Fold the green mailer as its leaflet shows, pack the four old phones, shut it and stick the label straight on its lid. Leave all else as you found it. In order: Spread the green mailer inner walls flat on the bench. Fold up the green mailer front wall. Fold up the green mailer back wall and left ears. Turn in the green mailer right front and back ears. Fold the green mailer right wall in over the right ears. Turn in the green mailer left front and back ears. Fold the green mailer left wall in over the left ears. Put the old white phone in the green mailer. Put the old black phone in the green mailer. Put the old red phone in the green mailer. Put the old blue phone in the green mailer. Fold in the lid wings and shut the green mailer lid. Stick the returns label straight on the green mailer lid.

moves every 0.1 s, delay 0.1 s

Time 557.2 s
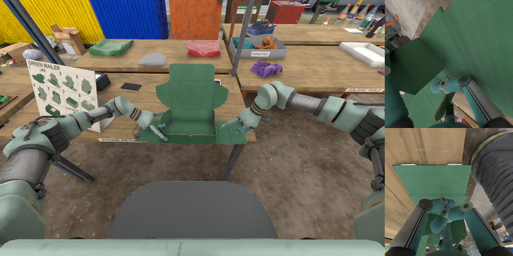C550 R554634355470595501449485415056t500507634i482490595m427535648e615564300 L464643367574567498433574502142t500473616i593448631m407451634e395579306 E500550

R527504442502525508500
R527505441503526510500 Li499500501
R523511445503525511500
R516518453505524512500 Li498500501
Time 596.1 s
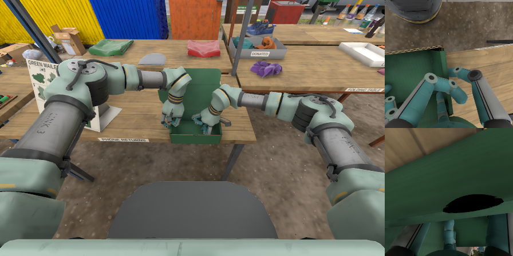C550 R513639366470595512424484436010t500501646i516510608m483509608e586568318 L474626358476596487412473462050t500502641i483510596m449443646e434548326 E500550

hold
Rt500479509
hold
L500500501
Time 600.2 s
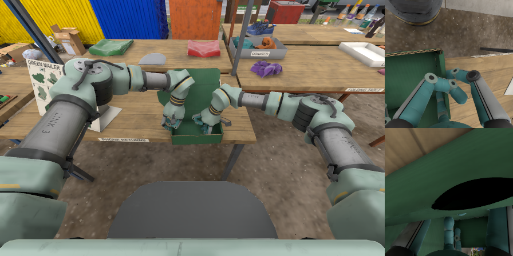C550 R513639366470595512424484436010t500501646i516510608m483509608e586568318 L473627355470594483418466454049t500497637i483510596m451444647e437547326 E500550

hold
L501500501503497501500m487509500
L500501502505501502500
L500502502508507503500
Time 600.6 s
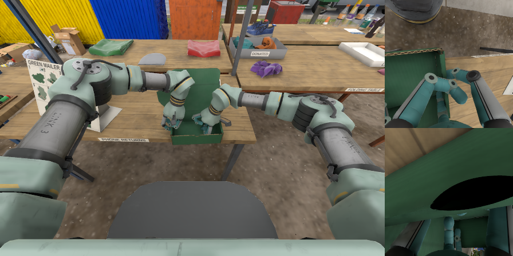C550 R513639366470595512424484436009t500500646i516510608m483509608e586568318 L473627355470594484418466453049t500498638i483510596m451444647e436547326 E500550

L500503503510511504500
L501504504510513503500
L501507505508511503500m491508500
Rt500480509 L502509504506507502500m494506500
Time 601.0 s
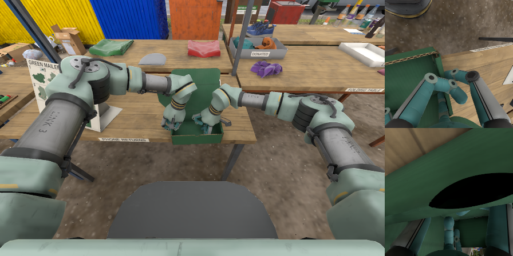C550 R513639366470595512424484436009t500500646i516510608m483509608e586568319 L473628356465594496414467462051t500495636i483510596m446447647e436546327 E500550

L502512503i499500500m497504501
L501515502m499503501
Rt500481508 L501519502i499499504m495503500
Rt500481508 L501522502i500497507
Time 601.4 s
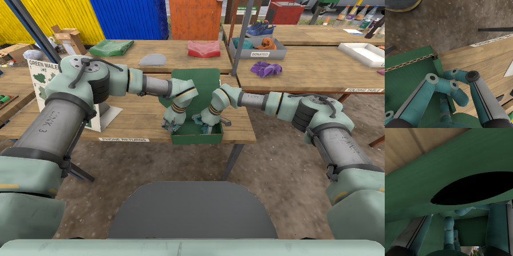C550 R513639367470595512424484436010t500499647i516510608m483509608e586569320 L473629357464593504412468465052t500496636i481512591m443450648e436547328 E500550

hold
Rt500480507 L499519502i502497507
Rt500480507 Li503495511
Li502494513
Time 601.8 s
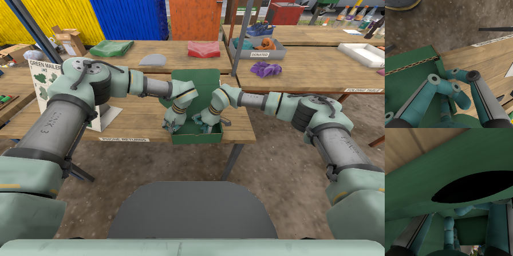C550 R513639368470595512424485436010t500499647i516510608m483509608e585569320 L473630358465593505412468465053t500497637i480513588m441451648e436547328 E500550

Rt500483507 Li502493513
Li501492513
Rt500484507
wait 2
R502505500499499499500t500485506 L499512503497504499500
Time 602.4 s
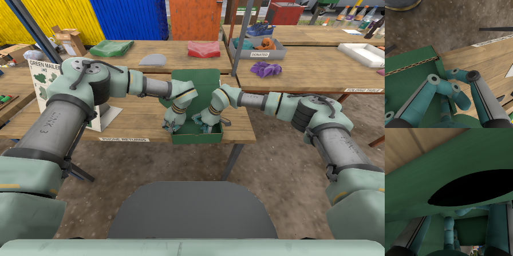C550 R513639368470595512424485436010t500499647i516510608m483509608e585569320 L473630358465594505412469465053t500497637i480512588m441451647e436547328 E500550

R503499500499497499500 L498506503494507497500
R504492501499496499500t500486506 L498500504492509495500
R504488502499495499500t500488505 L499495502492509495500i505500509
R503489500t500490504 L499495502495506496500i507502511
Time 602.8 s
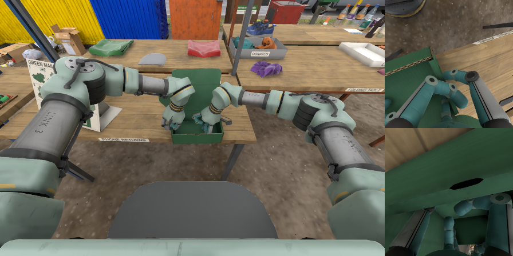C550 R514637366470595511427484434015t500491650i516510608m483509608e586567318 L473629357470595501408471475054t500494636i480508593m439452647e433546326 E500550

R501491499t500494502 L500496502i507503510
R500494502t500511496 L500497506t500496496i506504506m500503501
R500496508500501500500t500514495 L500497512501501500500i500502499m499504501
R500498517t500513495 L500498520t500497498i498500496
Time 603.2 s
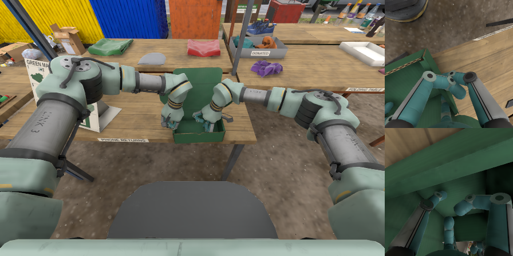C550 R514635366471595510428485432015t500491651i516510608m483509608e586565318 L472628358473596499406473480055t500490632i486511601m439452647e432546325 E500550

R500499522500502500500t500506497i501500500 L499499526500502500500
R500500526 L499499529
R500499526500502500500 L499499530500502500500
R500499525501502500500 L500499528
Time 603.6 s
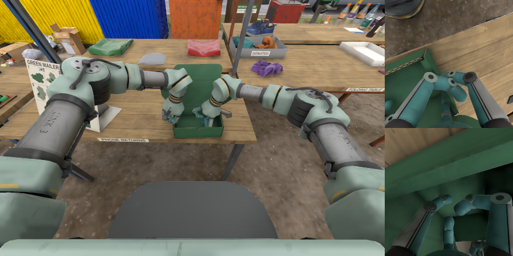C550 R514635375471595510427484434010t500500647i517509608m483509608e582565319 L472628367473596499405473482056t500489633i484511598m439452648e436547325 E500550

R499498522501502500500 L499499525
R500499516 L499499518501500501500
R500495510 L499498512500502500500
R500477504 L498492503498510497500
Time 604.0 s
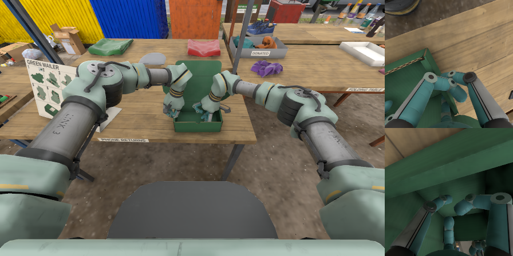C550 R514635382471595510426484435010t500500647i517509608m483509608e575565321 L472628376473596500405473484056t500489633i484511597m439452648e443549326 E500550

R500455501 L497484497496517494500
R502439498 L497471495496520492500
R506437495500501500500 L498462495497519492500i499500498
R520446489 L499456495497520490500
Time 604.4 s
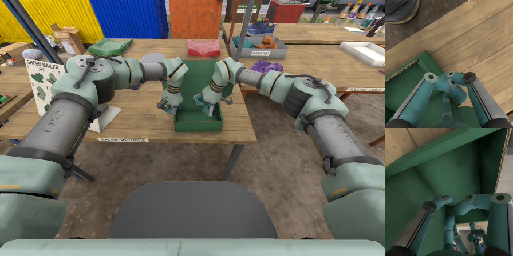C550 R515620383471595511426485435010t500500647i517510608m483509608e576558322 L472622376479598500402479503057t500488631i483511597m438455648e439546325 E500550

R536458483 L498458492497522489500
R549470477 L490465487497526487500
R551478476 L484474484498526487500
R536487482 L485484487498519490500
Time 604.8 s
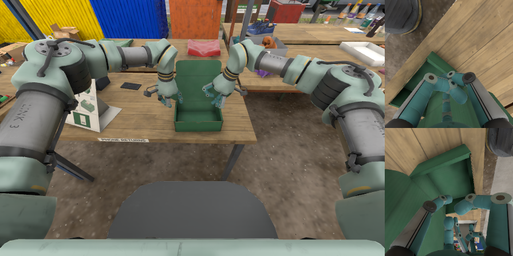C550 R528606378471595511425485436010t500500647i517510608m483509608e588548318 L470608373493600501405493532057t500487631i483510596m438455648e428537323 E500550

R517493491
R503498497
L499500499
hold
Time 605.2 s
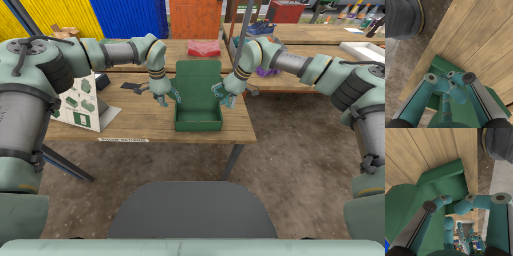C550 R535604375471595511425484436010t500500647i517510608m483509608e597546314 L468606372500600500410500543057t500487631i483510596m438455648e419535321 E500550

hold
hold
hold
L499498498
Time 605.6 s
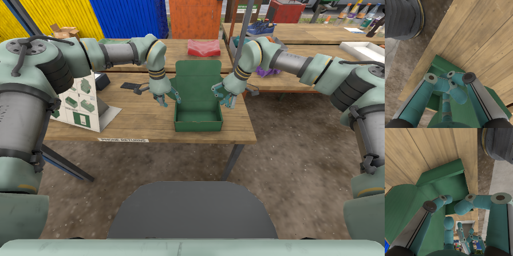C550 R534604375471595511425484436010t500500647i517510608m483509608e597546314 L468606371500600500410500543057t500487631i483510596m438455648e419535321 E500550

L498498498
R499499498 L498498497
hold
R499498498
hold
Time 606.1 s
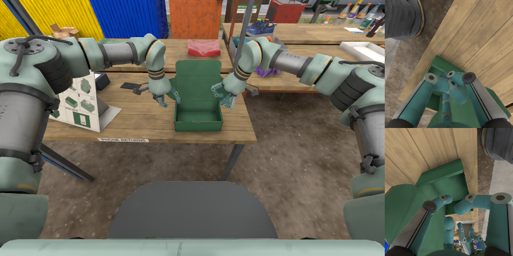C550 R534604374471595511425484436010t500500647i517510608m483509608e597546314 L467606371500600500410500543057t500487631i483510596m438455648e418535320 E500550

hold
Lt500501500i500500501
Lt500515511i507496521m498501500
Lt500544521i530483546m495502499
Lt500567519i566462551m493503499
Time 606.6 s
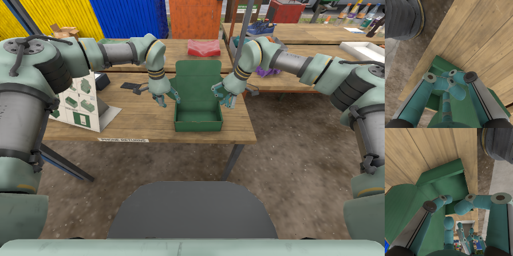C550 R534604374471595511425484436010t500500647i517510608m483509608e597546314 L467606371500600500410500543049t500497638i485509609m436456648e418535320 E500550

Lt500573505i573458531m493503499
Lt500549496i559465506
Lt500526493i533480494
Li515491495
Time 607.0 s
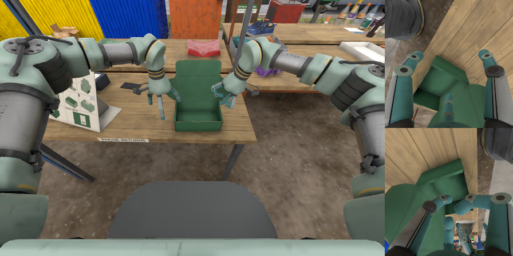C550 R534604374471595511425484436010t500500647i517510608m483509608e597546314 L467606371500600500410500543141t500578649i565462649m429459647e418535320 E500550

Lt500504498
Rt500499501i500500502m500500502 Lt500502499
Rt500484505i504503515m495503515
Rt500456508i521513534m478513534
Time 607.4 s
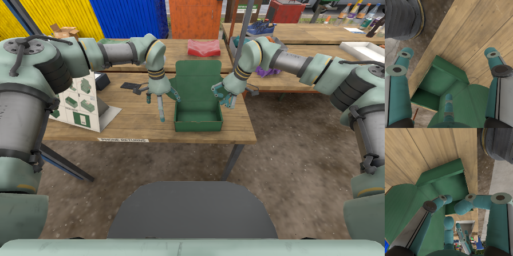C550 R534604374471595511425484436011t500498648i517510610m483510610e597546314 L467606371500600500410500543142t500582647i571459647m429459647e418535320 E500550

Rt500436503i543525535m457525535
Rt500443496i544525521m456526521
hold
Rt500482494
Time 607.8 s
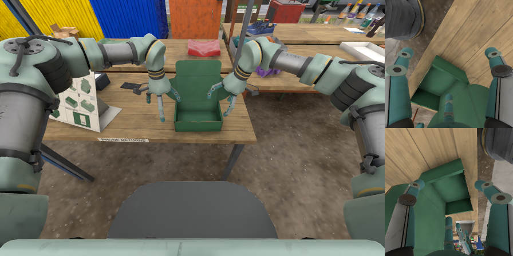C550 R534604374471595511425484436124t500431651i561535648m439535648e597546314 L467606371500600500410500543142t500583646i571459647m429459647e418535320 E500550

Rt500491496i507504498m493504498
Ri505503499
R507500497t500505499i496498499m503498499 L493498495500504500500t500493500i495503500m506503500
R531503494t500515500i490494500m510494500 L474494484500515500500t500487500i490506500m511506500
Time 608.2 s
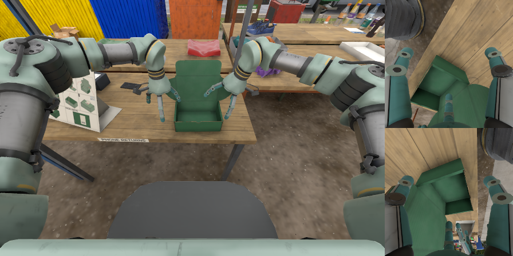C550 R535604374471595511425484436142t500420647i568540647m432540647e597546313 L467606371500600500410500544142t500580647i569460647m430460647e418535320 E500550

R556506491i490494500m510494500 L455489473500527500500t500488500i491506499
R571510489t500509500i491495500m510494500 L444484465500539499500t500491500i491505499m508505499
R574512487t500504500i491495500m510494500 L443483463500547499500t500494500i491505500m509505500
R574514488t500504500i491495500m510494500 L445484465500551500500t500495500i489506500m509505500
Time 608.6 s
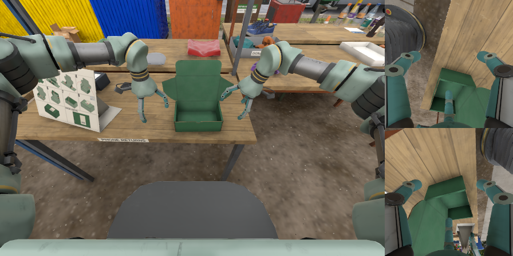C550 R553607372471595511425484436115t500435647i557533647m444533647e607547307 L452602362500600500430500572118t500567647i558467646m442467647e405532314 E500550

R574515489t500505500i492496500m504498500 L448486469499552500500t500495500i489506500m510505500
R574515490t500507500i497498500m504498500 L451487471499552501500t500494500i490506500m509505500e465487467
R574514489i500500499m500499500 L453487471499551500500t500492500i490506500m510506500e467488466
R575513489t500504500i490494499m511493499 L453487470500551500500t500492500i490506500m510506500
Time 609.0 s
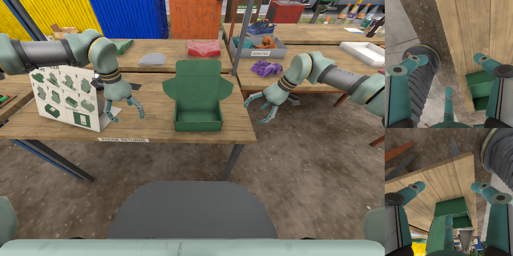C550 R583613368471595511425484436098t500442647i549528647m451528647e622551294 L432597350500600500494500600091t500558647i543475647m455474647e384526298 E500550

R574512488t500501500i498499500m502499500 L457487473500545500500t500492500i490506500m510506500
R574513489t500501500i497498500m503498500 L471492482500529500500t500492500i496502500m509505500
R566512490t500502499i503502500m496502500 Lt500492500i496502500m505503500
R543508494t500502500 L498499498499503501500t500489500i497502500m504502500
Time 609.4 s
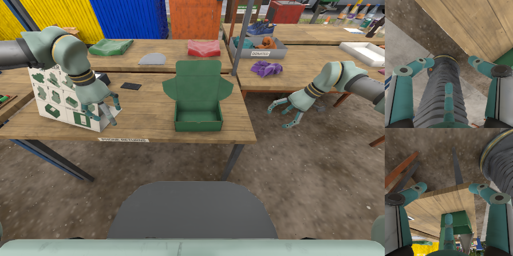C550 R607617365471595511425484436090t500444647i545526647m455526647e627553289 L420594344501600500534500594072t500549647i536479647m465480647e377525289 E500550

R519504497t500501500 Lt500499499m503502499
Rm499501500 Lt500492499i487507497m513507497
Lt500495500i499500500m501500500
Ri501500500
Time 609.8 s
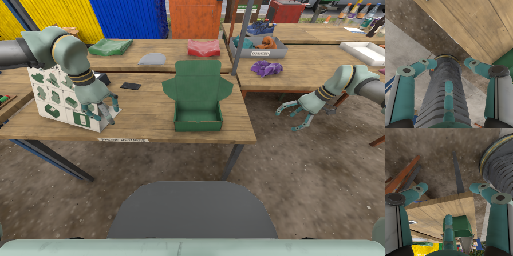C550 R614619363471595511425484436093t500445647i547527646m453527647e628554286 L420594343500600499535501594054t500541646i528484646m473484646e376524289 E500550

Li505497501m494497501
Lt500499500m497499500
R499498500 L500499500
hold
